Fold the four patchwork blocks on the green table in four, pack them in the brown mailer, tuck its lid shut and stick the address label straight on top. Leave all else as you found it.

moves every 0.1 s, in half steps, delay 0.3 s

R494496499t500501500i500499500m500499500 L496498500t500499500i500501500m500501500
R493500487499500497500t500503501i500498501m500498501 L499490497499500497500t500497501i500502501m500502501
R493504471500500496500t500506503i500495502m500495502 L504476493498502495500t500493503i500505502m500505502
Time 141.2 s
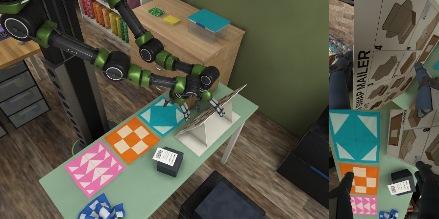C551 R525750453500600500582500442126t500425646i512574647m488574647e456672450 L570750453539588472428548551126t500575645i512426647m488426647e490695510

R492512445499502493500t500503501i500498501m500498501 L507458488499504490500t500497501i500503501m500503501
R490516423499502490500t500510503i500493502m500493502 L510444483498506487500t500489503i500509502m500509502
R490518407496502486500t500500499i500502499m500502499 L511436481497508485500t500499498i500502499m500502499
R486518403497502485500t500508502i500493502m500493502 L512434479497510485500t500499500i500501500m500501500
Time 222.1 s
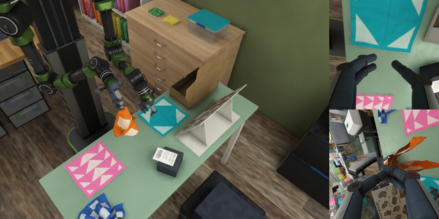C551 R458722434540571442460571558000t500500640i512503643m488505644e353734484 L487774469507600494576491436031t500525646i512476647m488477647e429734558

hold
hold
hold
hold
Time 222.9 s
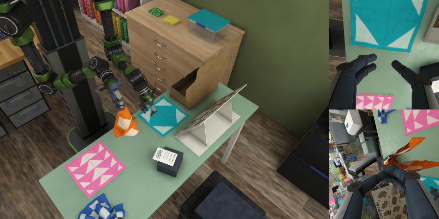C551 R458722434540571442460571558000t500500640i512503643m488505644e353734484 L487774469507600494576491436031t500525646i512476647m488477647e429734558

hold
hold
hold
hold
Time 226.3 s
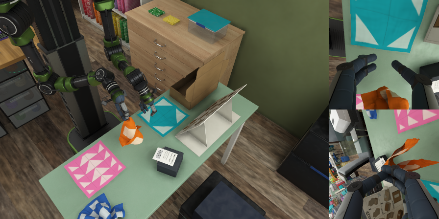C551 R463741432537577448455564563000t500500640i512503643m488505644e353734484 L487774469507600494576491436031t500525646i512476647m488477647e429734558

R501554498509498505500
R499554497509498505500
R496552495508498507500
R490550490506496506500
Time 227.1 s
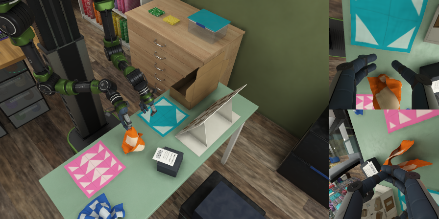C551 R464759430533583455450556566000t500500640i512503643m488505644e353734484 L487774469507600494576491436031t500525646i512476647m488477647e429734558

R466546463506496506500
R466546463506496506500
R468546464506496506500
R468546466506496506500
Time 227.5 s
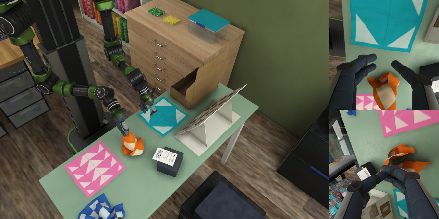C551 R460767425532586460447551567000t500500640i512503643m488505644e350734484 L487774469507600494576491436031t500525646i512476647m488477647e429734558

R467546468506496506500
R468546471506496506500
R468546471508496507500
R470546472508496507500
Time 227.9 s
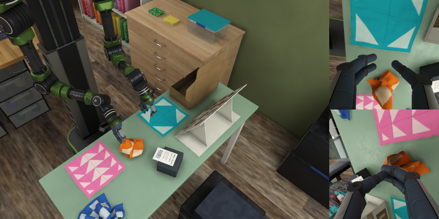C551 R455774419530588464444547568000t500500640i512502643m488505644e348734484 L487774469507600494576491436031t500525646i512476647m488477647e429734558

R470544472506496506500
R472542473506496506500
R472538475504496505500
R475532479505496503500
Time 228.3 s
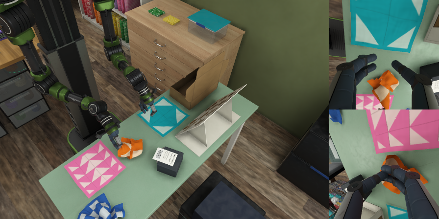C551 R450782415527591468440542568000t500500640i512502643m488505644e348734485 L487774469507600494576491436031t500525646i512476647m488477647e429734558

R481524485503496502500
R487514490503498502500
R493506496
hold
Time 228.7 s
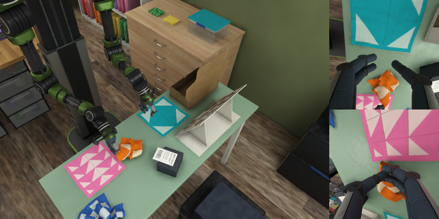C551 R446788411526592471438539568000t500500640i512502643m488505644e348734485 L487774469507600494576491436031t500525646i512476647m488477647e429734558

hold
hold
R497498501501500498500 L487500495502502501500
R498498499502500497500 L472500489501504503500
R498498499503500495500 L453502478503508504500
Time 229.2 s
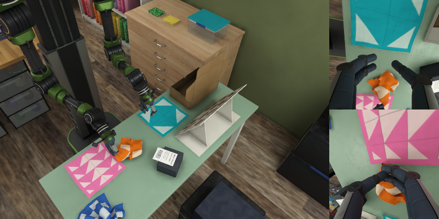C551 R445790410525593472437537568000t500500640i512502643m488505644e348734485 L487774469507600495576491436031t500525646i512476647m488477647e429734558

R497498496506502494500 L440504471503508504500
R497498498507502492500 L433506465504510505500
R497496496508502490500 L431508464504510505500
R498496499508500490500 L433510465504510505500
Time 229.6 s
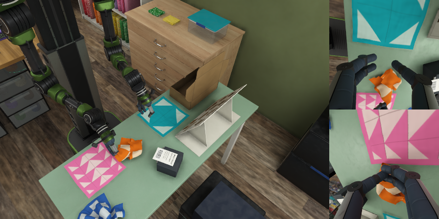C551 R445789409527593474438538569000t500499640i512502643m488505644e348734485 L483774467506600495575493434031t500525646i512476647m488477647e429734558

R497496496508500490500 L435512464504510505500
R497498498505500491500 L440514464504510505500
R497498498505502491500 L443516463504510505500
R497498498507502492500 L445518463503510504500
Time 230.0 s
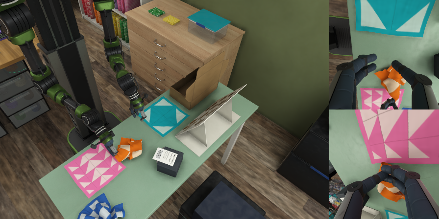C551 R445789409531592477440538571000t500499640i512502643m488505644e347734485 L472776461503600498571496430031t500525646i512476647m488477647e429734555

R499496497508502490500 L448522462503510504500
R499496497508502490500 L451526461501510503500
R499496497508500490500 L452534462501508503500
R497498498508500490500 L456542464499508502500
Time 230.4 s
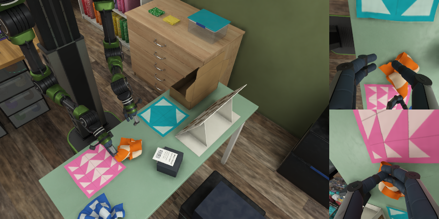C551 R444789408535591480443538573000t500499640i512502643m488505644e347734485 L463778455501600500567499426031t500525646i512476647m488477647e429734552

R497498498508500490500 L459546463500508500500
R497498498507502492500 L461550467500508500500
R498498499505502491500 L466548470498508499500
R498498499 L473542474
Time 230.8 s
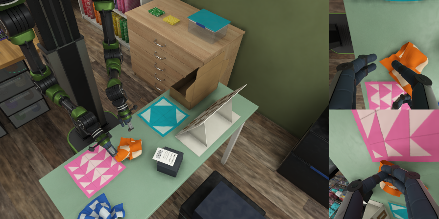C551 R444789408540590484445538574000t500499640i512502643m488505644e347734485 L456784449500600500564500423031t500525646i512476647m488477647e429733547

R498498499503500495500 L478534481499504502500
L486522488
L492510493500502500500
L498504499
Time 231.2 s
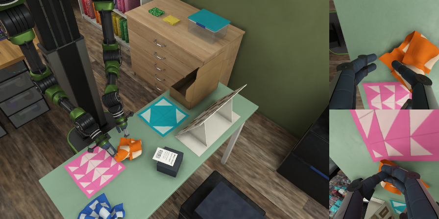C551 R444789407543589486447538576000t500499640i512502643m488504644e347734486 L451792443500600500561500420031t500525646i512476647m488477647e429732543

L499500502
hold
hold
L499508502
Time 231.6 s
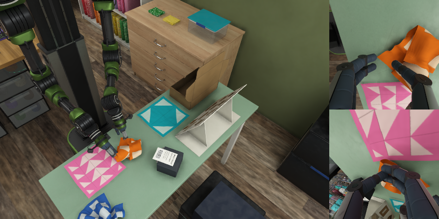C551 R444789407544589487447538576000t500499640i512502643m488504644e347734486 L450794442500600501560500420031t500525646i512476647m488477647e429732542

L500518500
L499528497
L499530497
L497532496
L497530496
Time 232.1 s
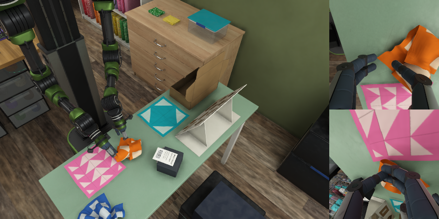C551 R444789407544589487447538576000t500499640i512502643m488504644e347734486 L450795442500600501560500420031t500525646i512476647m488477647e429732541

L499520497
hold
hold
L499500502
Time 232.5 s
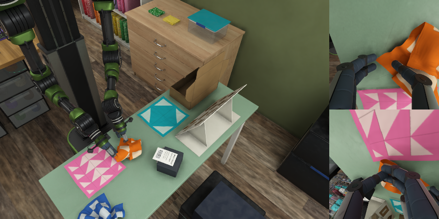C551 R444789407544589487447538576000t500499640i512502643m488504644e347734486 L449801441500600501560500420031t500525646i512476647m488477647e429731540

hold
hold
hold
hold
L500500500
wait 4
L499500502
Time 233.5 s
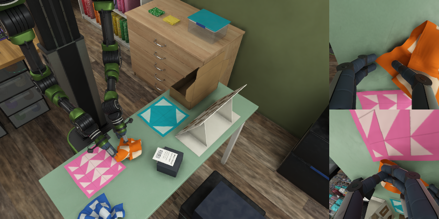C551 R444789407544589487447538576000t500499640i512502643m488504644e347734486 L449802441500600501560500420031t500525646i512476647m488477647e429731539

L499502502
L499504502
L499506502
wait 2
Lt500501500
hold
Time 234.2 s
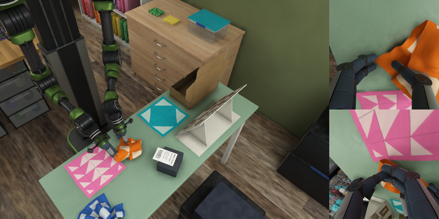C551 R444789407544589487447538576000t500499640i512502643m488504644e347734486 L449802441500600500560500420031t500524646i512476647m488476647e429731539

hold
Lt500499500i500501500m500501500
Lt500496499i500504499m500503499
Lt500492498i500507498m500507498
Lt500486495i500511496m500512496
Lt500483494i500514496m500514496
L501502503t500492498i500507499m500507499
L499502502t500510504i500493503m500492503
L499502502
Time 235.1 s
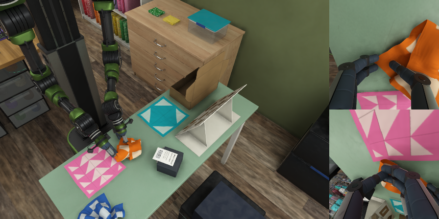C551 R444789407544589487447538576000t500499640i512502643m488504644e347734486 L449803441500600500560500420017t500517643i512483645m488483645e429731539

Lt500511504i500491503
L500506504t500508503i500493502m500492503
Lt500504501i500497501m500497501
L500506504t500503502i500498501m500498501
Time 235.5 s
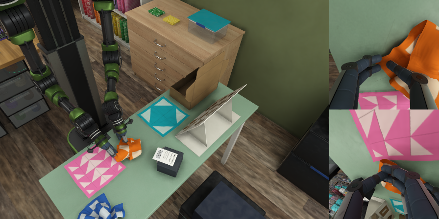C551 R444789407544589487447538576000t500499640i512502643m488504644e347734486 L449803440500600500560500420013t500515643i512485645m488485645e429731539

Lt500501501i500501501m500501501
L500504504t500498500i500502500m500502500
Lt500490497i500508498m500508498
Lt500485494i500512496m500512496
Lt500490496i500509497m500509497
Lt500493498i500507498m500507498
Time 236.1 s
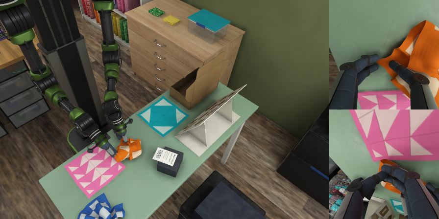C551 R444789407544589487447538576000t500499640i512502643m488504644e347734486 L449802440500600500560500420020t500518645i512482646m488482646e429731539

L499500502t500510505i500494503m500494503
L499502502t500507504i500496503m500496503
Lt500508504i500494503m500494503
Lt500501501i500500501m500499501
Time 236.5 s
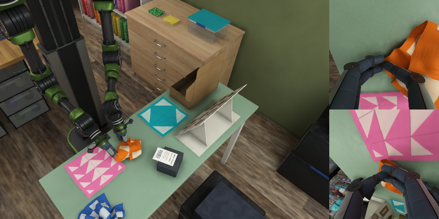C551 R444789407544589487447538576000t500499640i512502643m488504644e347734486 L449803441500600501560500420000t500505640i512492643m488492643e429731539

Lt500495499i500504499m500503499
Lt500489496i500509497m500509497
Lt500485493i500512495m500512495
Lt500490495m500509497
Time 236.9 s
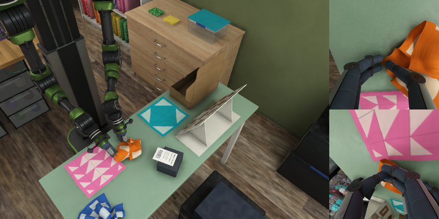C551 R444789407544589487447538576000t500499640i512502643m488504644e347734486 L449803440500600500560500420004t500510643i512489645m488489645e429731539

Lt500508505i500495504m500496504
Lt500505503i500497502m500497502
Lt500498500i500502500m500501500
Lt500507503i500496502m500495502
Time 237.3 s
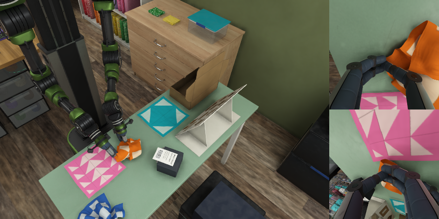C551 R444789407544589487447538576000t500499640i512502643m488504644e347734486 L449803441500600500560500420000t500502640i512495643m488495643e429731539

Lt500503503i500499502m500499502
Lt500501503i500500502m500500502
Li500502501m500502501
Lt500498502i500503501m500503501
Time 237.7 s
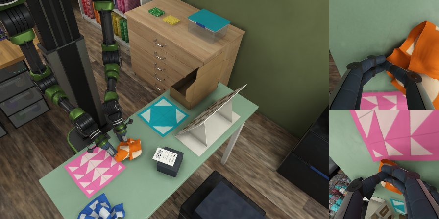C551 R444789407544589487447538576000t500499640i512502643m488504644e347734486 L449803440500600500560500420000t500504643i512494644m488494644e429731539

Lt500497501i500504500m500504500
Li500505500m500505500
Lt500499499i500502499m500502499
Lt500488494i500511495m500511495
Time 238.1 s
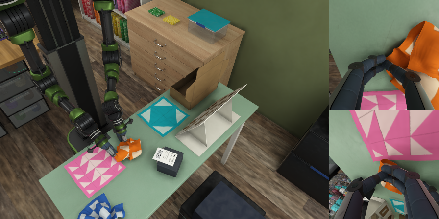C551 R444789407544589487447538576000t500499640i512502643m488504644e347734486 L450802440500600500560500420000t500504645i512494647m488494646e429731539

Lt500477486i500519490m500519490
L499506506t500480488i500517491m500516491
L499498506t500493495i500507496m500507496
L500488504t500508501i500495500m500495500
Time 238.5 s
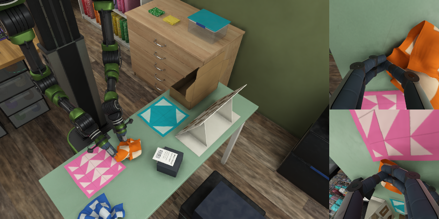C551 R444789407544589487447538576000t500499640i512502643m488504644e347734486 L449802440500600500560500420000t500502645i512496646m488496646e429731539

L500476504t500513502i500490501m500490501
L499468502
L499468502t500510501i500490501m500491501
L500472500t500507500i500493500m500493500
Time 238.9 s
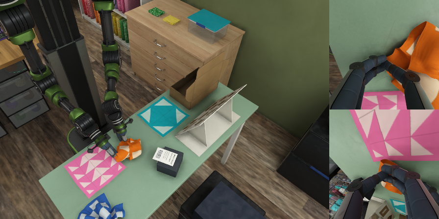C551 R444789407544589487447538576000t500499640i512502643m488504644e347734486 L449802441500600501560500420000t500504644i512496646m488495646e429731539

L504476497t500506500i500493500m500493500
L506480494t500506500i500494500m500493500
L508482493t500505500i500494500m500494500
L507486495t500505500i500495500m500495500
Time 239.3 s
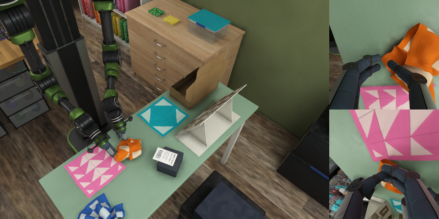C551 R444789407544589487447538576000t500499640i512502643m488504644e347734486 L449797441500600500560500420014t500516645i512485647m488485646e429731540

L506490497
L504494497
hold
hold
